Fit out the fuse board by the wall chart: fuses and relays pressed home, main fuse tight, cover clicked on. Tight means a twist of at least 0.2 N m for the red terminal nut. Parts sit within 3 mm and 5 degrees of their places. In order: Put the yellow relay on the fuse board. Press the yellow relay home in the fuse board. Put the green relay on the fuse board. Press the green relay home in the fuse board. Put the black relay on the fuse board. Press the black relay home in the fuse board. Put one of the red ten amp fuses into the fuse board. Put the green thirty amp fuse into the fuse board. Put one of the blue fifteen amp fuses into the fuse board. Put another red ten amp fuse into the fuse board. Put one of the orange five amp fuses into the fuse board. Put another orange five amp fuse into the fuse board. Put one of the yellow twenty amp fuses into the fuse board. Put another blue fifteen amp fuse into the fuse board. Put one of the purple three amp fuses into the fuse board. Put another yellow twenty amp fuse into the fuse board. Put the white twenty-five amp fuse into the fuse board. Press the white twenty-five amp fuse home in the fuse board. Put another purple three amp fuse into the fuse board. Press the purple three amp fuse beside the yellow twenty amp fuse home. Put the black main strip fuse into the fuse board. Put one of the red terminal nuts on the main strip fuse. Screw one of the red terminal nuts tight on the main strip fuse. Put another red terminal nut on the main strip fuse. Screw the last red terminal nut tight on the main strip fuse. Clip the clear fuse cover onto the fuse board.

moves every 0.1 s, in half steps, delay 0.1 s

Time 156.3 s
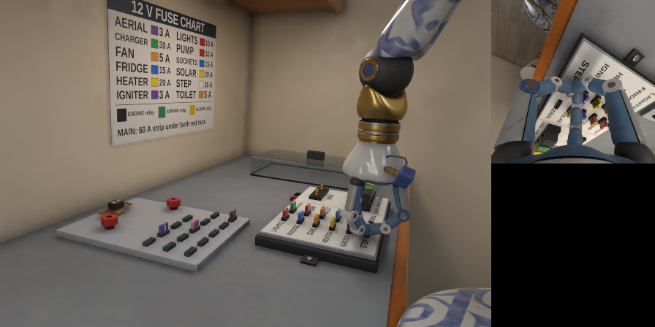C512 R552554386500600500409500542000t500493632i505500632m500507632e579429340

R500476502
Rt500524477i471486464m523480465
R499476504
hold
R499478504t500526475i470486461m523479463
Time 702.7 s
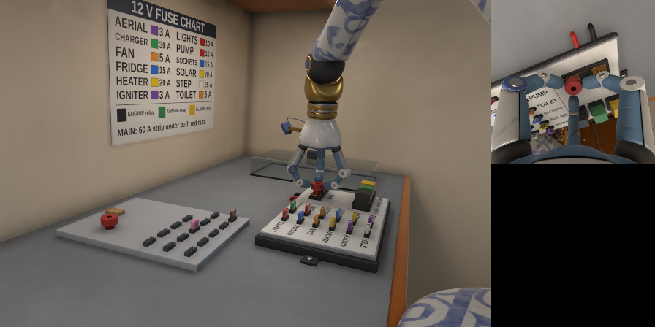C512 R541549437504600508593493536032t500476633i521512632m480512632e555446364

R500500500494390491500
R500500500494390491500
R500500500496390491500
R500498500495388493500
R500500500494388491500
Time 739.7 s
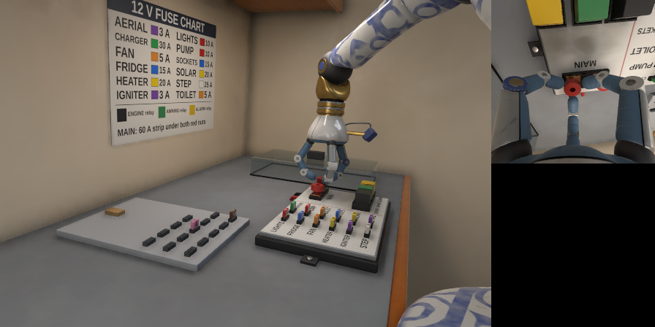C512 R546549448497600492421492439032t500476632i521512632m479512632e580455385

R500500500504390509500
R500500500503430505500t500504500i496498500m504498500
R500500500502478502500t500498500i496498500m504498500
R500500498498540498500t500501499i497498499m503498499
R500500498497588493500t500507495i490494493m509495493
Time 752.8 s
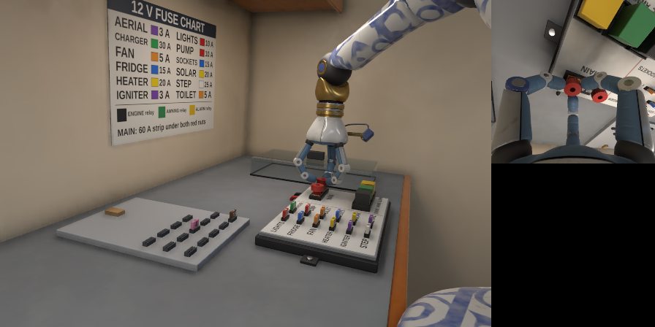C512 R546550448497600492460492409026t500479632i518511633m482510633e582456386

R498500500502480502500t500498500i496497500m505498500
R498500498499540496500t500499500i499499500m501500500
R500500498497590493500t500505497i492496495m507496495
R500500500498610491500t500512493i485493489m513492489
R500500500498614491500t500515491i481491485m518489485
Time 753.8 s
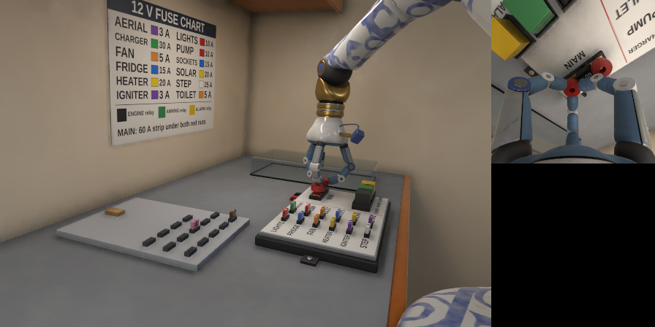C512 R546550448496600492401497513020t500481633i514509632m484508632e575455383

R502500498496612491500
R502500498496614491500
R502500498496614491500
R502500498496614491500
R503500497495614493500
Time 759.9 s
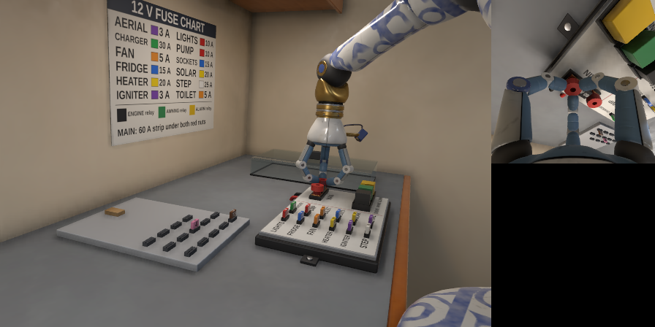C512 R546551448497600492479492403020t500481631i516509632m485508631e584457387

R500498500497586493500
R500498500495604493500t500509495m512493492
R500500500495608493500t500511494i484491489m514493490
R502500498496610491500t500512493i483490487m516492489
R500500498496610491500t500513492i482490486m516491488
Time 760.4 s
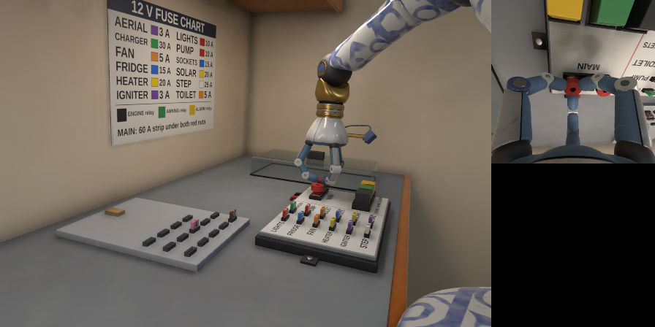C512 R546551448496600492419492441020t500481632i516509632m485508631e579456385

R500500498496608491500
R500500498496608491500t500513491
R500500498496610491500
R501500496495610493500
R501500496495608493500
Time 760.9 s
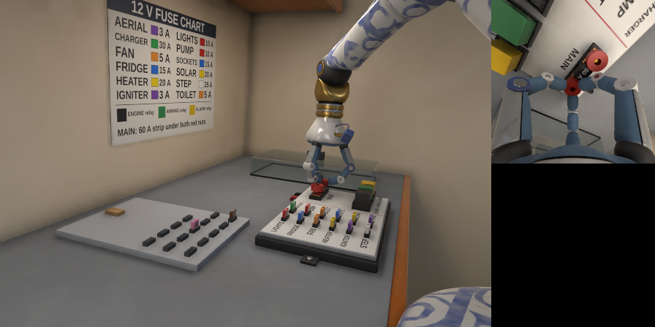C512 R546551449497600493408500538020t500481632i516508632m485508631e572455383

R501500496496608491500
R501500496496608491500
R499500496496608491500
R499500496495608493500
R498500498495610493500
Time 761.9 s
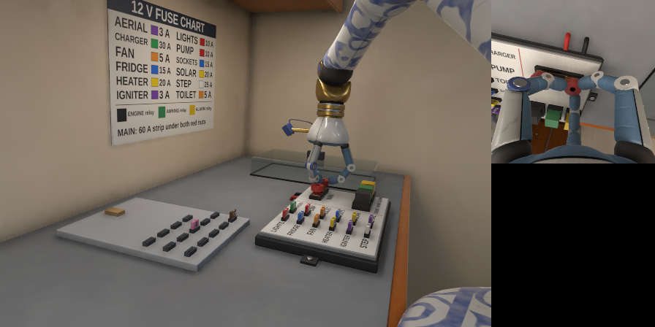C512 R546550448496600493575507566021t500481632i517506632m487512632e559456379

R498502498495580493500
R500502500497574493500i477499486m512480486
R500502500497570495500i476500486m511478485
R501502496499554496500t500511494i477503486m510476485
R501502496499534496500i477505487m508474485
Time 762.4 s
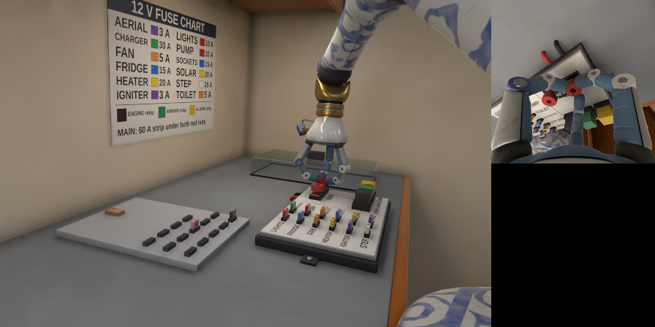C512 R546550449496600492600504496021t500483630i517501631m490518632e554458378

R501502494498526498500
R500498498500498500500i477507488m507472485
hold
R500500498i477508487m507471483
hold
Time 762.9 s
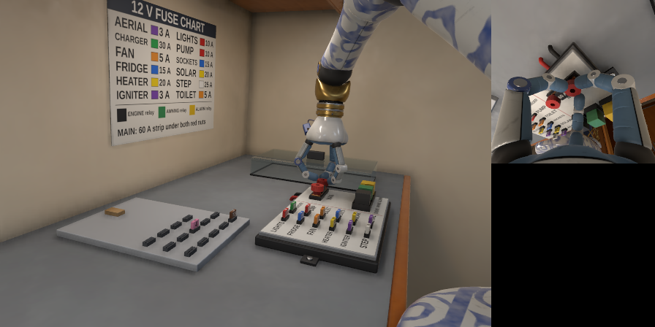C512 R546550449496600493599502484020t500483630i516502631m489518633e553458378

Ri478508488m508471482
R500500500500500500500
hold
hold
Ri486499492m510472481
Ri488496493
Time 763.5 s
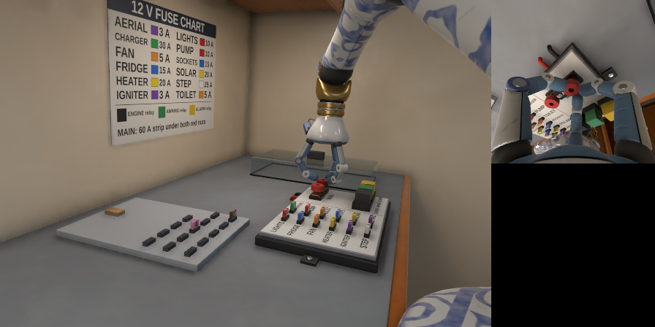C512 R547550449497600493599502485020t500481631i508513630m488516633e553458378

Rt500510495i491497495m509479486
R497502497500498500500t500503498i497499498m504494496
R495504495498494500500t500499500i500501500m500501500
R495504495498494500500t500498500i501501500m499501500
Rt500497500i502501500m497501500
R498502498500498502500t500497500m496501500
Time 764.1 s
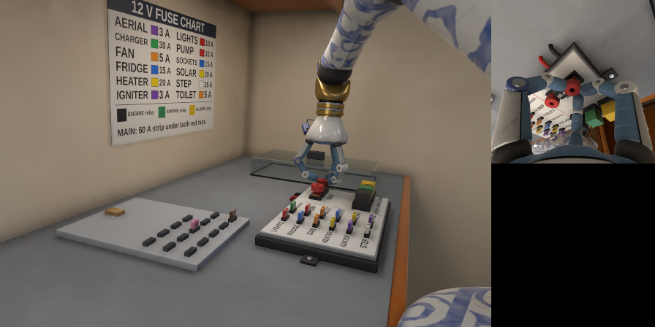C512 R546550449497600493599502487023t500480631i510515630m487517633e553458378

Rt500495500i506501500m493501500
Rt500497501i509501502m494498500
Ri511498502m495497499
R500498500t500499501i507497502m497496499
R500484500
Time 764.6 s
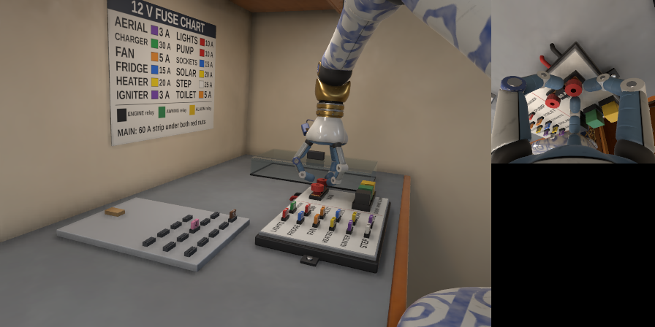C512 R546550449496600493599503488034t500475632i520515632m480515633e554458378

R500464500t500500501
R500438500
R500422500
R502432500
R502454500
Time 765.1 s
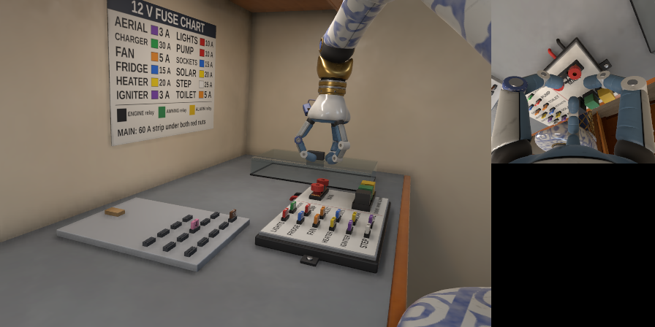C512 R546536449496600493599503488034t500475633i522513632m479513632e555454375

R500478500m500499500
hold
hold
R500500500
hold
B500495500
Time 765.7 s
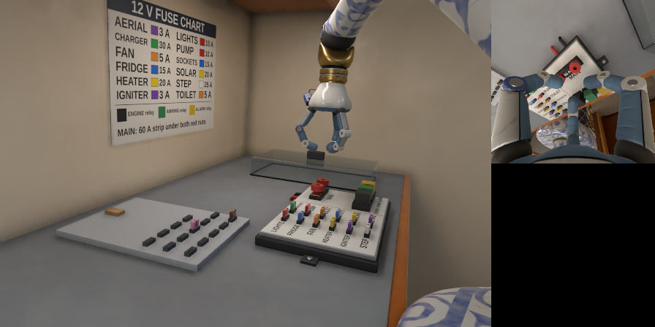C512 R546532449496600493599503488034t500475633i522513632m479512632e556453374

B500487500
B500477500
B500469500
B500462500
B500455500
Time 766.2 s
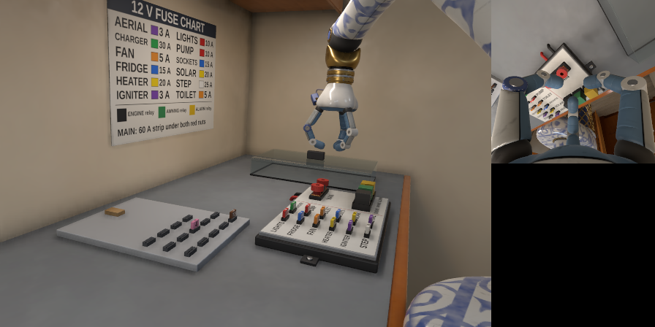C512 R553532457496600493599503488034t500475633i522513632m479512632e562453381

B500450501
B500447501
B500446500
B500446500
B500448500
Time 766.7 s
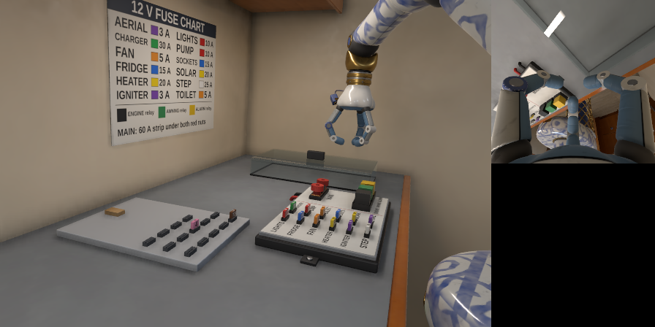C512 R570532478496600493599503488034t500475633i522513632m479512632e579453402

B500452500
B500457500
B500464500
B500472500
B500480500
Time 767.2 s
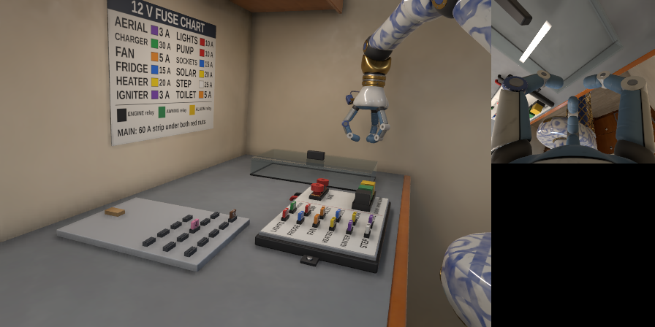C512 R585532497496600493599503488034t500475633i522513632m479512632e594453421

B500489501
hold
hold
hold
hold
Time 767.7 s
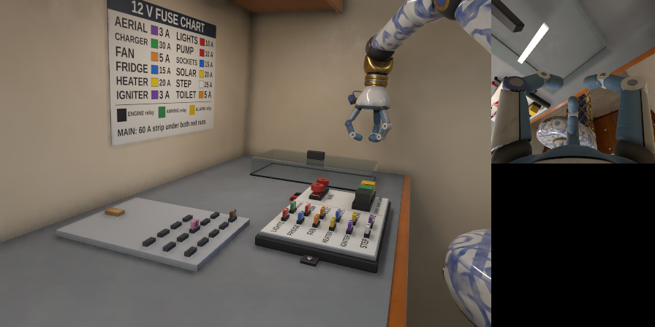C512 R587532499496600493599503489034t500475633i522513632m479512632e597453425

R491494504502490500500
R478486508502476500500
R460486514503456503500
R444488521505438503500
R433494525508424502500
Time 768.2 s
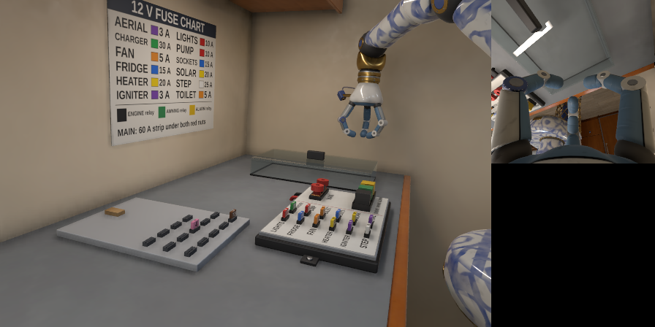C512 R581530502496600494599504513034t500475633i522513632m479512632e597454426

R427498527510418502500
R425510527507416504500
R427522527507418504500
R433532525508426502500
R445538519508440502500
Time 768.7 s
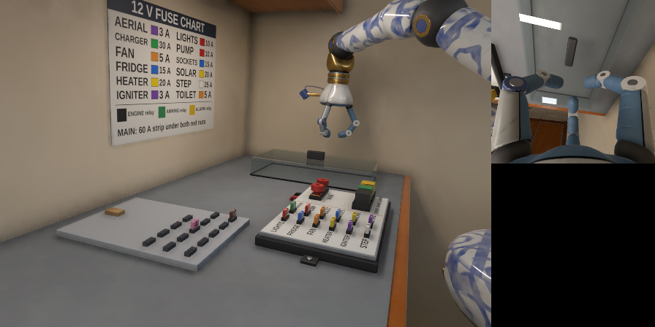C512 R562532509497600499563502577034t500475633i522513632m479512632e593464433

R465540513504460501500
R482534508502480500500
R495518503502494500500
R498506500
hold
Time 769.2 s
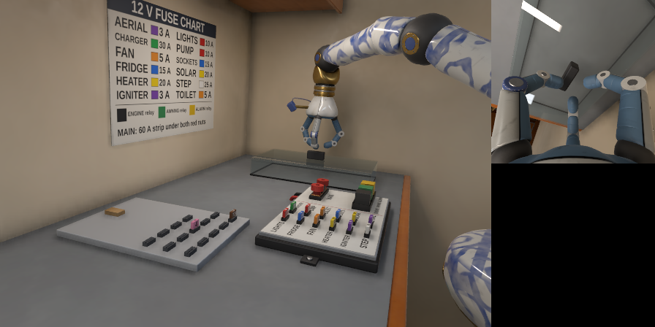C512 R555540511497600501541500591034t500475633i522513632m479512632e590472436

hold
R500506500
R498514500
R496520501500498500500
R498522502t500503499i498499500m502499500
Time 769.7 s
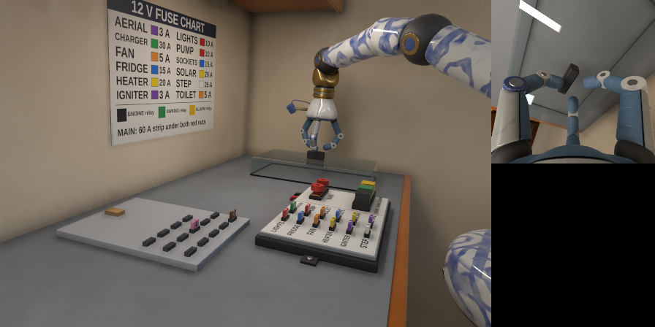C512 R554542511497600502542500591034t500475633i522513632m479512632e589473436

R500520500t500505499i496498500m504498500
R500516500t500499500i496498500
R500510500t500498500i496497500m504498500
Ri496497500m504498500
Ri496497500m504498500
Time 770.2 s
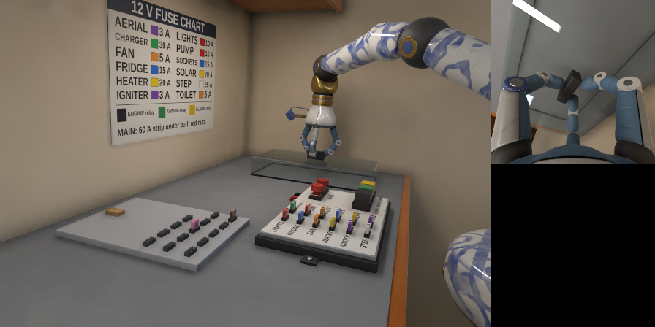C512 R554547512497600502541500591027t500476632i518510632m483510632e589474437

Ri496498500m504498500
Ri496498500m504497500
Ri495498500m504497500
Ri495497500m504497500
Ri495497500m499500500
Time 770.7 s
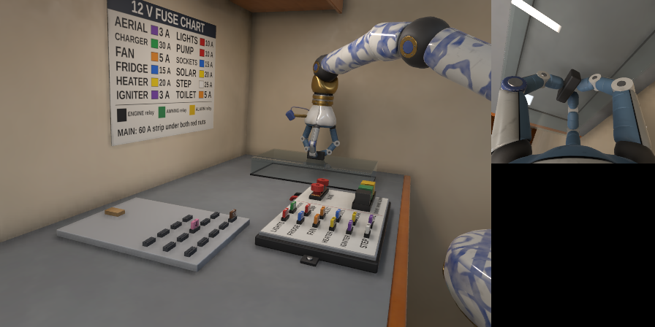C512 R554547512497600502541500591019t500476632i512507633m488507633e589474437

Ri495497500
Ri495497500
Ri495497499
Rt500505499i496497497m504498498
Rt500511496i491494491m511494493
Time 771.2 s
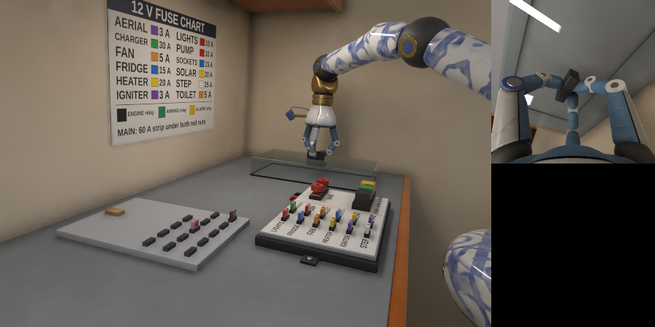C512 R554547511497600502541500591016t500475632i506505634m487507633e589474437

Rt500515493i486491485m516491487
R500496500t500515492i485489484m514492488
R500482500t500515492i485488484m514491488
R500466500
R499454496500498500500
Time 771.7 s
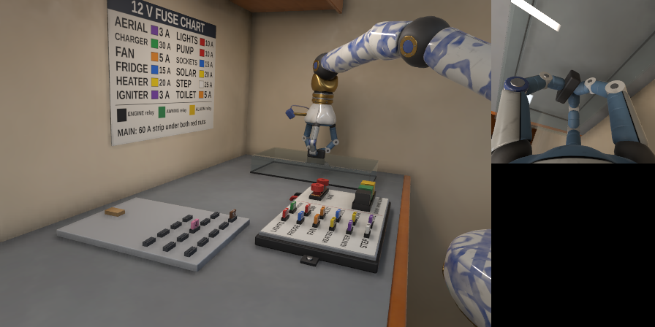C512 R554545511497600501541500591010t500479632i505506632m492506631e589474437

R499446485500494500500
R495452456500480500500
R492462425500466500500
R488466401500454500500
R487464389500448500500
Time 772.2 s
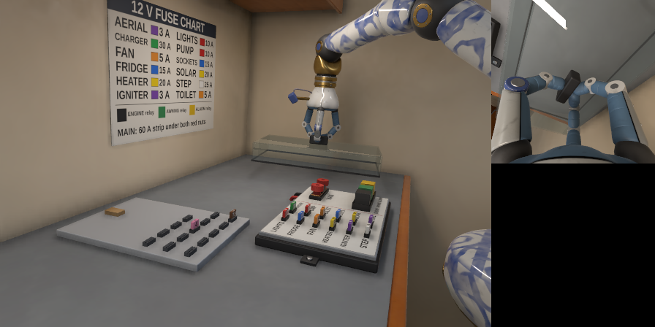C512 R553533500496600502523499597010t500479632i504506632m492506631e590462429

R486464383500446500500
R486468383500444498500
R485478380498442498500
R485486380498442498500i486487485
R485492378500442500500
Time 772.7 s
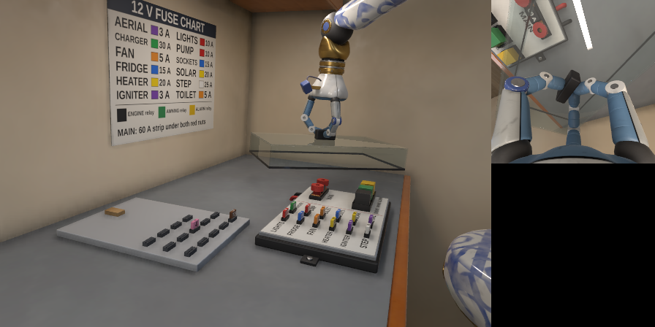C512 R549526468496600501472498596010t500479632i504506632m492506631e597441407

R485496378500442500500
R485498378498444500500
R485498380498444500500
R485498380500442500500
R486500384500444500500
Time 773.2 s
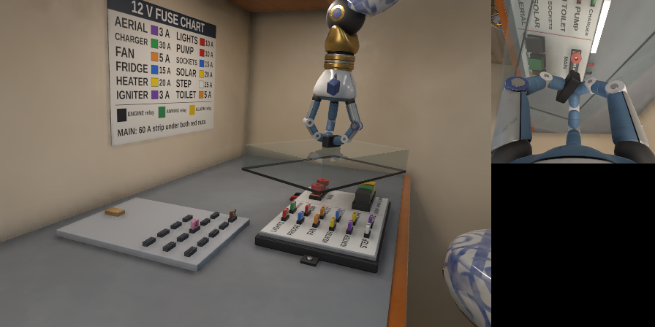C512 R546526436495600500427496568010t500479632i504506632m492506631e606431390

R488506403498454500500
R489516428498466500500
R493530458498480500500
R497542483
R499542496t500515491i486486486m514490487
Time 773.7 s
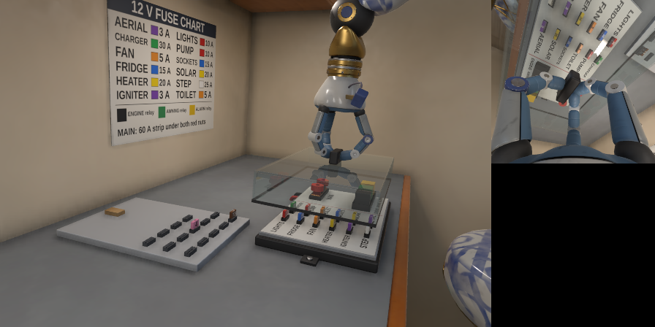C512 R543531416495600499409496541010t500479632i504506632m492506631e610429383

R500534500500500500500
R500518500
hold
hold
hold
R505506497500498498500
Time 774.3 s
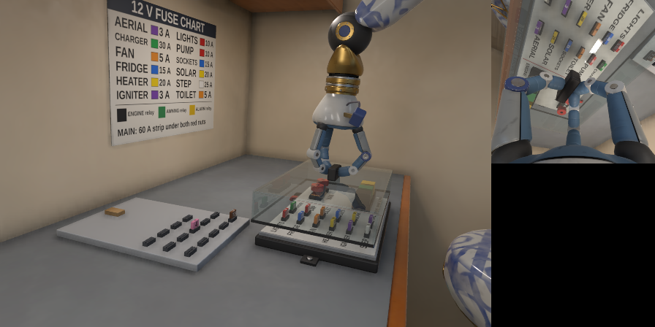C512 R543537416495600499409496541010t500479633i504506633m492506632e607430385

R509512496503498497500
R507514495502498498500
R504514499
R502514500
R500512500
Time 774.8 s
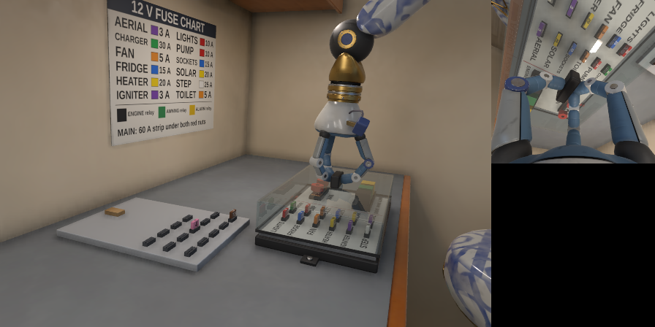C512 R545541415497600500408497540010t500479633i504506633m492506632e606430386

R500512500
R500514502
R500520502t500515490i487486486
R500524502t500515492i485488485
R500522502
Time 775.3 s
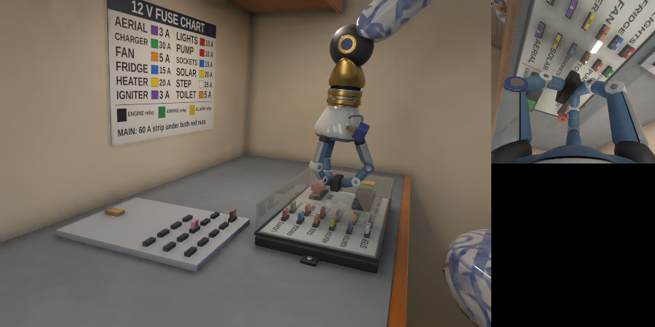C512 R544543415496600500408497540010t500478631i504506632m493506631e605431386

hold
hold
R500522502
R500526502
hold
R499524504
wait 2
R499508504t500507498i492493494m507494495
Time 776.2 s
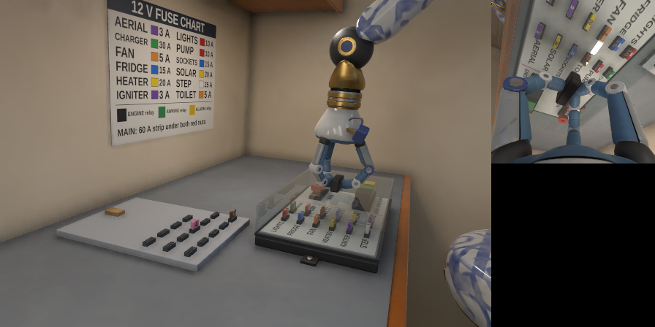C512 R545543414497600500408497540010t500479630i504507631m493507631e604431386

R499492504t500500501i499500500m501500500
R499490504t500499500i501500500m499500500
Rt500498499i501501499m499501499
Rt500498498i501501498m498501499
Rt500498499i502502499m498502500
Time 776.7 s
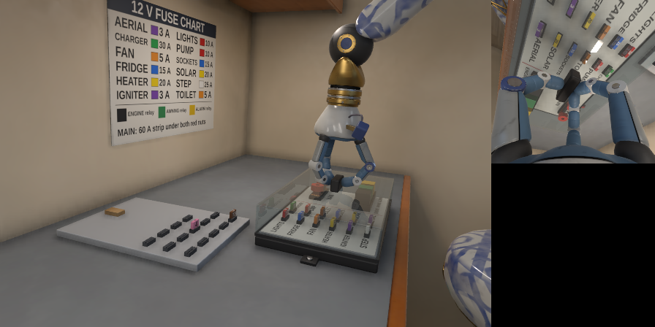C512 R545542415497600500408497540014t500476631i506507632m491507631e605431386

Rt500495500i509504500m491505501
Rt500496501i513505501m491504501
R500498500t500494502i514505501m489504501
R500486500t500493506i515506501m488505501
R502470498t500488512i515507507m486507507
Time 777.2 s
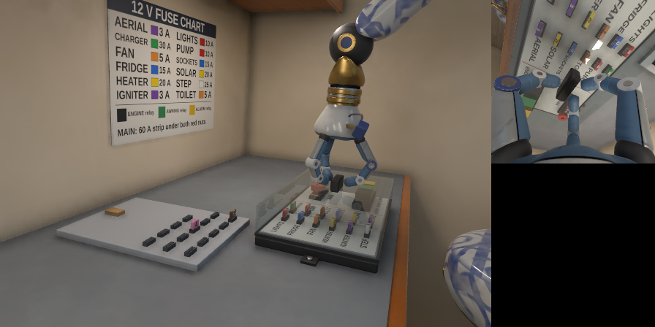C512 R545542415497600500408497540035t500470632i519512632m480512632e605431386

R507452495t500483513i516508513m485508513
R516440491t500489509m489507511
R528430485t500496504m494504507
R535428481t500502501m498501502
R530444482t500503499
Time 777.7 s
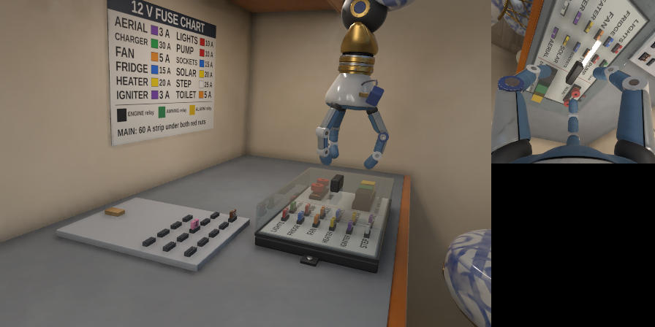C512 R549526413496600500408496540072t500454647i537521645m463522645e615428380

R521464488
R509484496
R504494499
hold
hold
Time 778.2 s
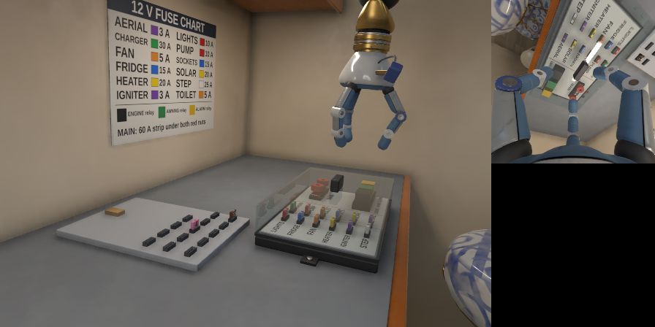C512 R553519410496600500408497540070t500457646i537521645m463522645e622427376

hold
hold
hold
hold
hold
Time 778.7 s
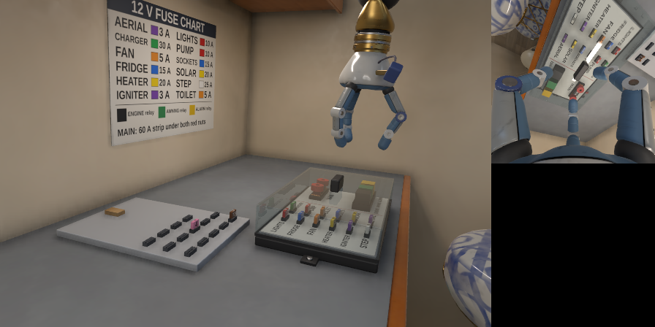C512 R553519410497600500408497540070t500457646i537521645m463522645e622427376

hold
hold
hold
hold
hold
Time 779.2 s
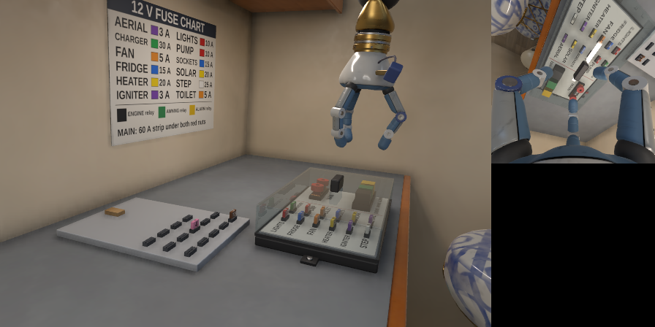C512 R553520410497600500408497540070t500457646i537521645m463522645e622427376

done
